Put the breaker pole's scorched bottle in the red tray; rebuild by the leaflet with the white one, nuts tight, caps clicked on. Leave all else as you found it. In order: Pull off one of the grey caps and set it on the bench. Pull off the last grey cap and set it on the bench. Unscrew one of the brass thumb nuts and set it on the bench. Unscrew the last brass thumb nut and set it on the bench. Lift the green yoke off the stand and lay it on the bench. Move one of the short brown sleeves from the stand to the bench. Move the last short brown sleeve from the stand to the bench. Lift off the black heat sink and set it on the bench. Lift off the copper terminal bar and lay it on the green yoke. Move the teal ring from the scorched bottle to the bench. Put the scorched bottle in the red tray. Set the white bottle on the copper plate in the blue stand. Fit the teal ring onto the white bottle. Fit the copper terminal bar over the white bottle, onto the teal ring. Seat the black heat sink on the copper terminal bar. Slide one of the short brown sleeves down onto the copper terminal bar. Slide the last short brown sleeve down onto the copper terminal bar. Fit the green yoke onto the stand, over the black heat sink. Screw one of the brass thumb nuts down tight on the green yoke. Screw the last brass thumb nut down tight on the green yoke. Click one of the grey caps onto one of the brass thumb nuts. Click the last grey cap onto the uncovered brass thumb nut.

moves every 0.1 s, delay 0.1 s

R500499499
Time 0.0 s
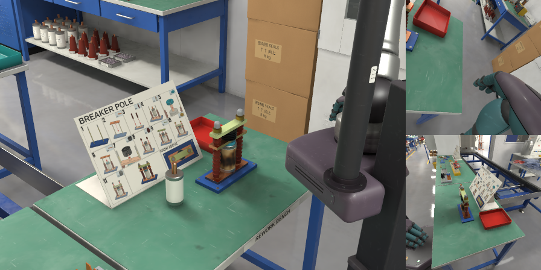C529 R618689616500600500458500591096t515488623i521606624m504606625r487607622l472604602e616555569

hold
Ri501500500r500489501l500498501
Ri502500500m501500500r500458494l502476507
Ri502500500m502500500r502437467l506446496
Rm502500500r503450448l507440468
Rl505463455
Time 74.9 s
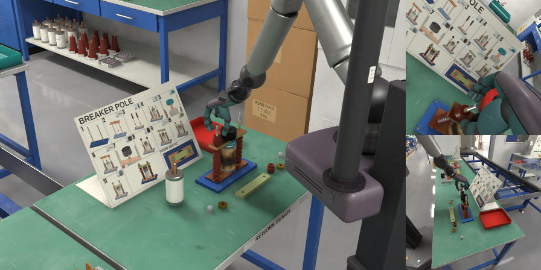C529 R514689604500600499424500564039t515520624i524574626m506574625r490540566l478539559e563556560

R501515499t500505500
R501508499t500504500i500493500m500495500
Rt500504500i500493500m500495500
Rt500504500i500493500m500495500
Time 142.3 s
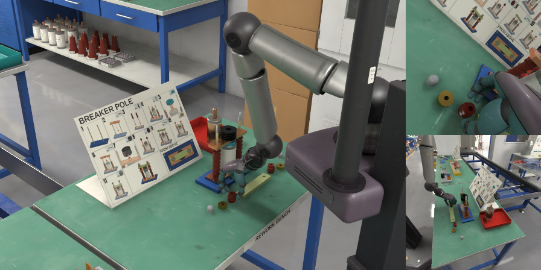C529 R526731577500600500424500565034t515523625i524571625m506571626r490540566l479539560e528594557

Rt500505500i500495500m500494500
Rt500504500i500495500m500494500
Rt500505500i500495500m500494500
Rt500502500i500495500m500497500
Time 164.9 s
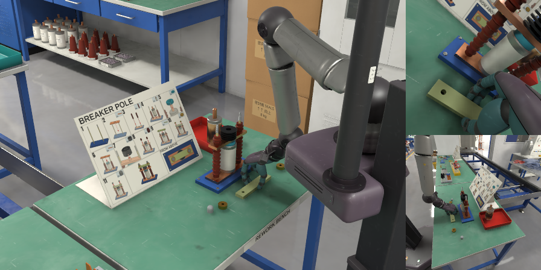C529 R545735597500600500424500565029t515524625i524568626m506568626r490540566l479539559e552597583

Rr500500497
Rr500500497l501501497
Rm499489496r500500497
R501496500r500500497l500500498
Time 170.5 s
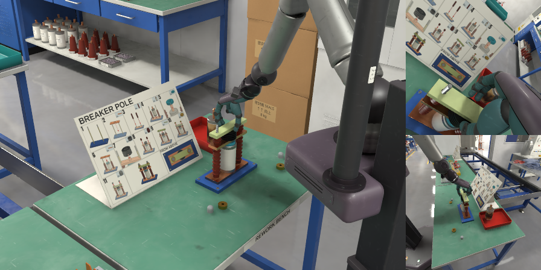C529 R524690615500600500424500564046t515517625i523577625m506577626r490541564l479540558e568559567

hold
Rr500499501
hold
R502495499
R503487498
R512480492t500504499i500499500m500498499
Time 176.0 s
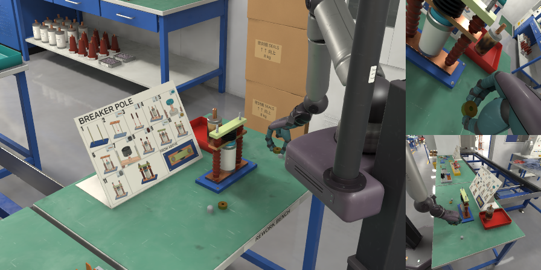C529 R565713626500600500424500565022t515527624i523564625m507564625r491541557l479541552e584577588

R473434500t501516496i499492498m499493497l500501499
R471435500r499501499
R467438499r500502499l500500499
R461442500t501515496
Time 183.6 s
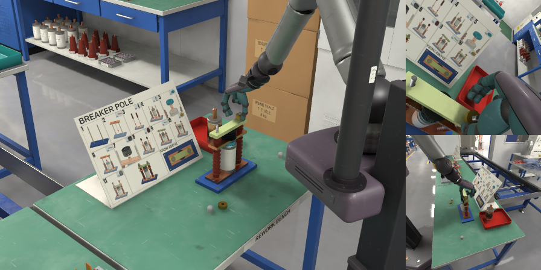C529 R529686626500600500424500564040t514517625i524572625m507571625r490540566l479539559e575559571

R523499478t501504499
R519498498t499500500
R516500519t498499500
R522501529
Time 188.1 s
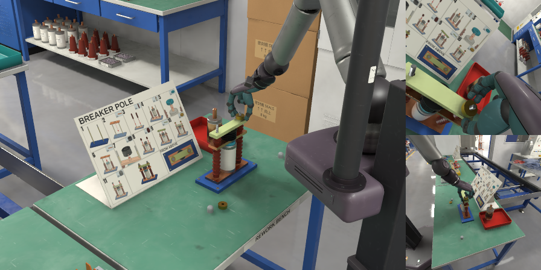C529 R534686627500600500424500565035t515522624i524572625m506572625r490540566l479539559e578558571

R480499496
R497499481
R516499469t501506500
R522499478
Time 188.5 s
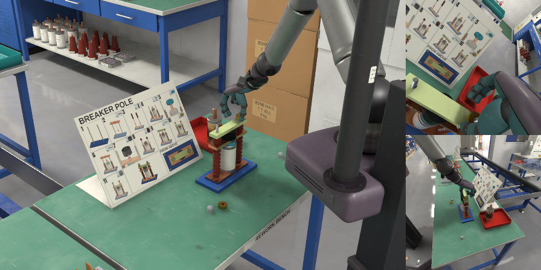C529 R528686625500600500424500564038t515519624i524572625m506572625r490540566l479539559e575559571

R518499498t500501500e503498499
R516500520e514505512
R522501529e520507517
R530500526m499497499
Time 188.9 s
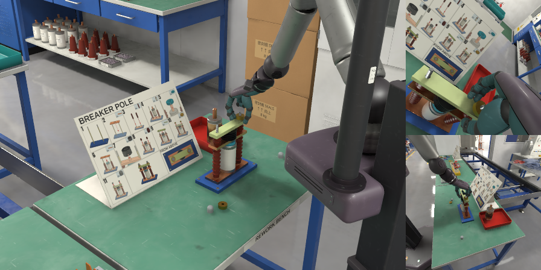C529 R533686621499600500423499564036t515522624i524572625m507574626r490540566l479539559e575557568

R528500518
R504500518
R478500521i499493499
R471500512
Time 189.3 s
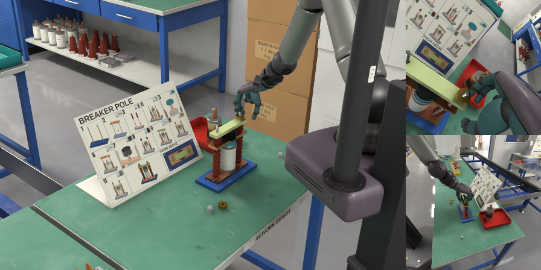C529 R540686630500600500424500565035t515522624i524573625m506571625r490540566l479539559e580560573

R481500497i500499500
R489499483
R489498478t501500500i500501500
R482499482
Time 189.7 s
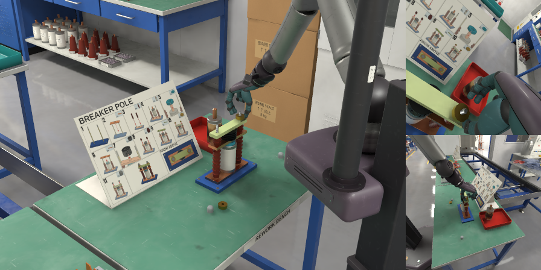C529 R533686631500600500424500565035t512522624i524571625m506571625r490540566l479539559e578560573

R479499486t506502500
R495500477t507505500
R515499468t505508499
R523499478
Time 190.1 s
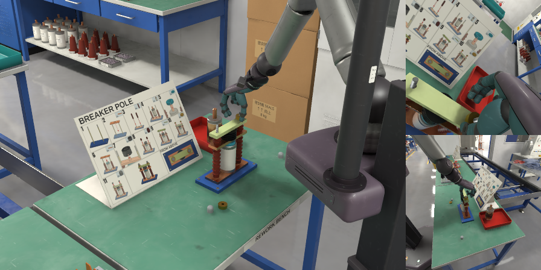C529 R528686625500600500423500564038t516518625i523572625m506571625r490540566l479539559e575559571

R518498498t499501500
R517500519t498499500
R522501529
R530500527t499499500
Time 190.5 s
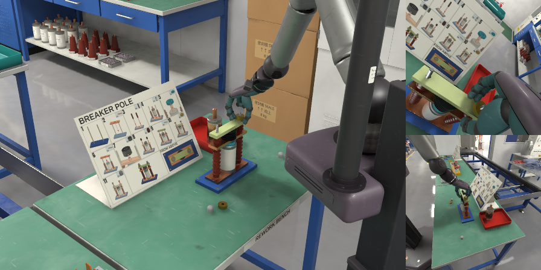C529 R533686621499600500423499564036t516523624i523572625m507574626r490540566l479539559e575557568

R528500518m499495499
R504500519i499496500m500498500
R478500521i499493499m501500500
R471499512m500501500
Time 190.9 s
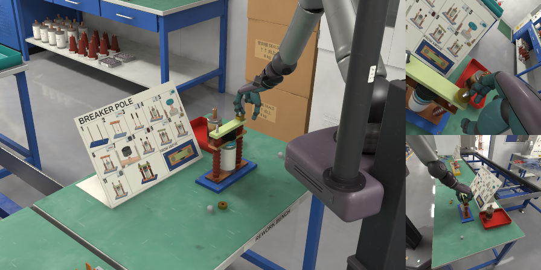C529 R540686630500600500424500565036t515522624i524573625m506571625r490540566l479539559e580560574

R481500496i500499500m500501500
R490499483
R489498478
R481499483i500501500
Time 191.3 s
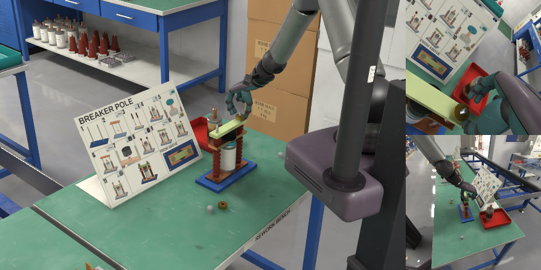C529 R533686630500600500424500565036t512521624i523571625m506572625r490540566l479539559e578560573

R479499486t505502500
R495500477t506506500
R515499468t505509500
R523499478t501505500
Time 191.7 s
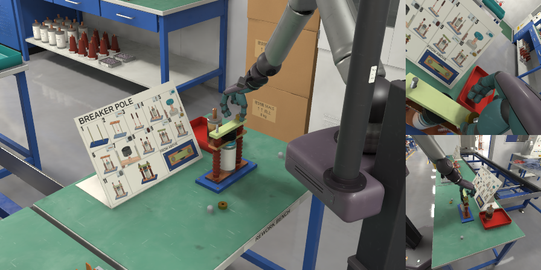C529 R528686625500600500423500564039t515519624i523572625m506572625r490540566l479539559e575559571

R518498499t499500500
R517500520
R522500529
R530500526t499499500m499497500
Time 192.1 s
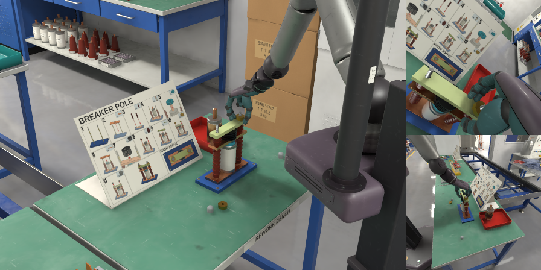C529 R533686621499600500423499564036t516522624i523572625m507574626r490540566l479539559e575557569

R528500518m499495499
R503500518i499495500e501507508
R478500521i499492499m500500499
R471499512m500501500
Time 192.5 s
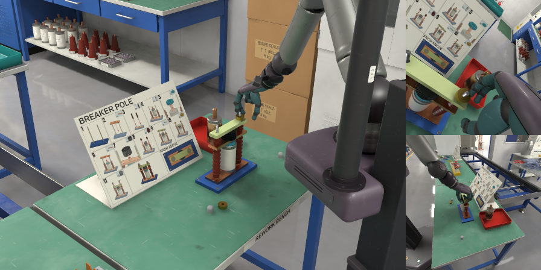C529 R540686630500600500424500565035t515522624i523573626m506571625r490540566l479539559e580560573

R482500497i500499500
R497498483i500501500
R503497479500498500500t501501500
R502497484500488500500e498497495
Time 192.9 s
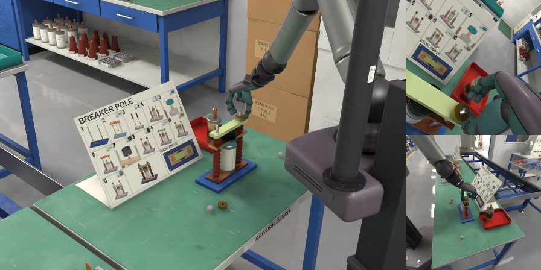C529 R534686631500600500424500565036t513521624i523571625m506572625r490540566l479539559e578560573

R501499492500477500500t502502500e489504499
R501499497500468500500t501501500e485509503
R501500498500459500500
R502500498500448500500
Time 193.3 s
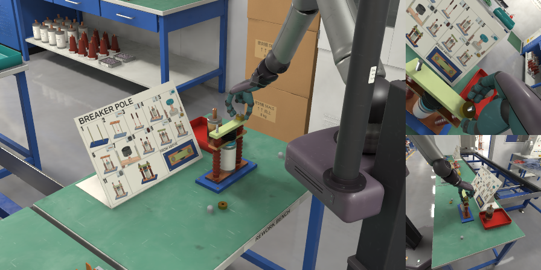C529 R534686627500600501412499548035t515522624i523572625m506572625r490540566l479539559e576560572

R503500498499447500500t500505500i500496500m500495500
R504502499499461499500t499500500
Ri500496500m500495500
Ri500496500m500495500
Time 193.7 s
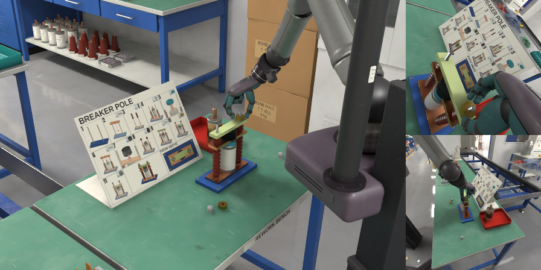C529 R534686627500600500400500496029t515524625i523569625m506568625r490540566l479539559e573566577

R501500499i500496500m500495500
R501500499t500502500i500501500m500499500
Rt501510498i500497499m500497498r500500499l500500499
Rt502520495i499492498m500492497r500500497l500500497
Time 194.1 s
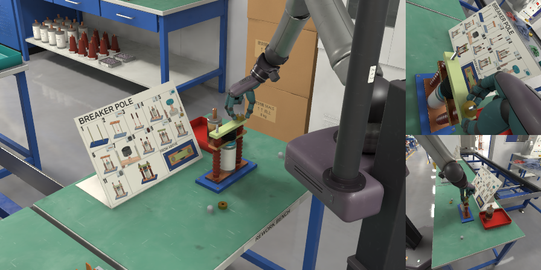C529 R534686627500600500401500490029t515522625i524567625m506565626r490540566l479539559e573567578

Rt503527491i498487496m499488495
Rt502518494i499491497m500490496r500500497l501500497
Rt501515496i499492498m500492497r500500497
Rr500500497l501501498
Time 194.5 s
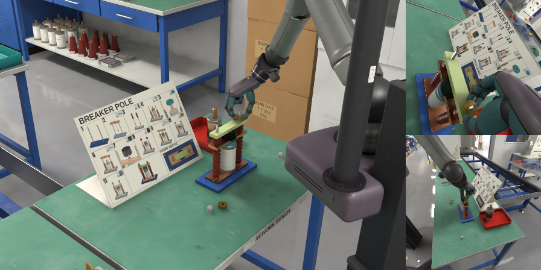C529 R534687627500600500400500490021t515529623i524565625m506564625r490540563l479539556e573567578

R501499499500501501500r500500497l500500498
R501499499500517501500
R500499500500537501500r500501497l500500498
R501499499500550500500
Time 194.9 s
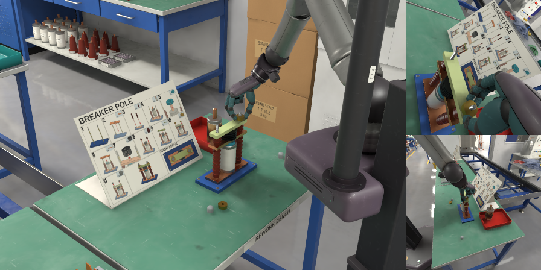C529 R534687627500600500400500494022t515528624i524565625m506564625r490540560l479540554e573567577

R501499499500552500500t503517495l500501498
R501499499500549500500t505520493i498491497m500493497r499501498e509484487
R501499498500546499500t506523492i498490497m500492496l500501499e494487483
R501500498500543499500t507524491m499491496e469492474
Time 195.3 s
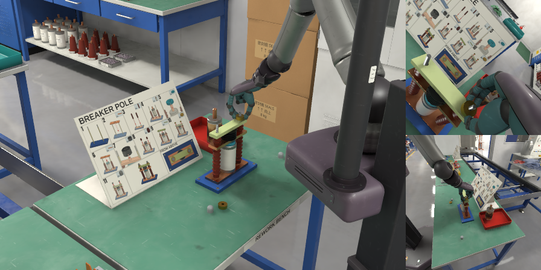C529 R534687627499600500412499547020t512528623i524564625m506562624r490541557l479541551e575561572

R501499498500541499500r500502499l500501500
R500499498500543499500t508523492i498490496
R501499499500549499500t509523492i498489496
R500499499500555500500
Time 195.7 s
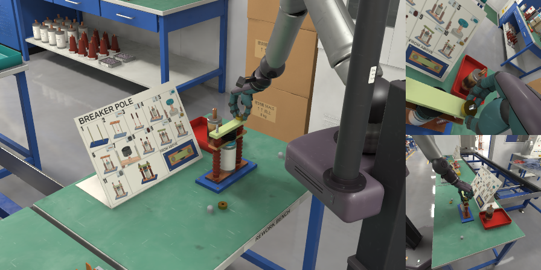C529 R534687627500600500443500582019t511529623i524564625m506563624r490543556l478542551e563558564

R500499499501561500500
R500498499501561500500t511523492
R499498499502545500500e451529457
hold
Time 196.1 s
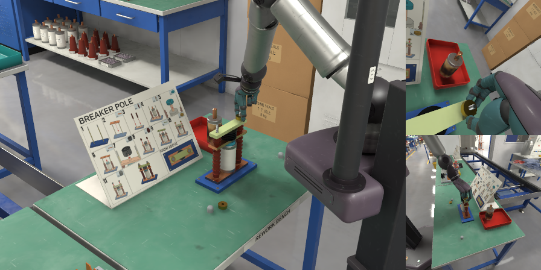C529 R535687626500600499503501600018t509530623i524564624m505561624r490543556l478542551e540565545

Rt516521493i497487496
hold
Rt517522492
R496498501500500500500t515521493m500496499
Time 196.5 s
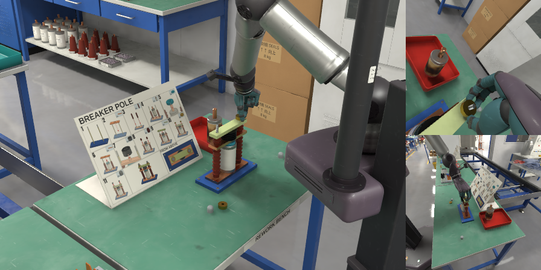C529 R535687626500600500524500597016t510531623i524565625m505559623r490543556l478542551e534569540

R495497501t506510497i499493498m500499499
R495496501t499499500i501500500m500501500
R496496501t499497500i500502500m500503500
R496496501t500496500i500504500m500505500
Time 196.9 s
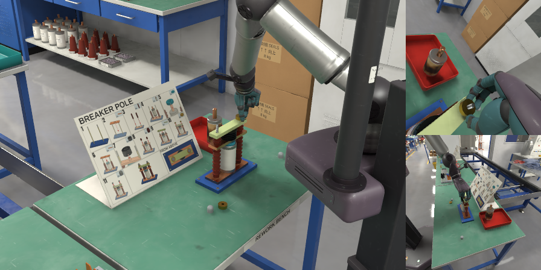C529 R535687626501600500525500597017t509531623i524566625m505559623r490543556l478542551e534569540

R497492500t503493501i500506500m500509501r500498502l500499502
R498486499t506496501i500503500m501508502r500499503l501498503
R498477493t506491501i500506500m501514502r500498507l500499502
R498471484500499500500t503494501i499504500m501509501l501499505
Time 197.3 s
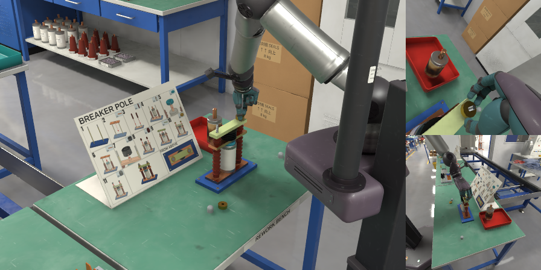C529 R534685626500600500524500597031t512524624i524571625m505568624r490542558l478541553e534568539

R496474475500494500500m500504500r500500504
R494484470500487500500t500499500r500500502l500500503
R493497463500482500500m500499500r500500502l500500502
R490507455500479500500
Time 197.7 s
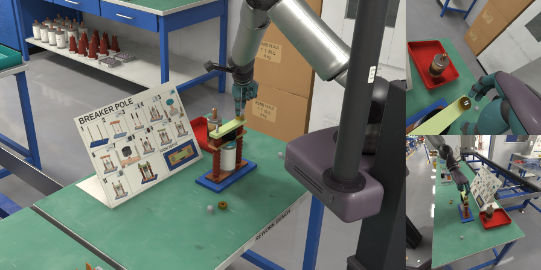C529 R532677620500600500519500598043t514518624i523575625m506576625r490541564l479540557e538561532

R488514447500477500500
R487518443500477500500r500499501l500500501
R488523444500476500500
R489527448500476500500
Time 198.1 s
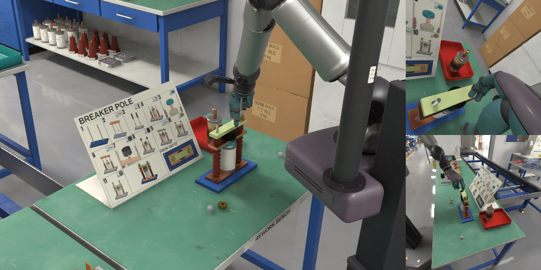C529 R528680604500600500495500600042t515518624i523575625m506576625r490541565l478540559e538559523

R490532452500476500500
R491536455499477501500
R492541459499477501500
R493545462499477501500
